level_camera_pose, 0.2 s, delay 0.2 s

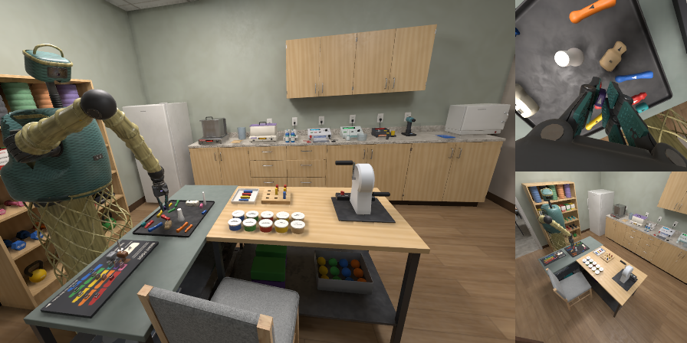R -612 609 1185, 1 100 1, -85 1 -53, 15. Base. Camera 712, -2 33 94, 100 6 0
R347652546501600501415501447015 B500500500

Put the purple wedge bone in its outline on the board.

R342652521500600500407500464007
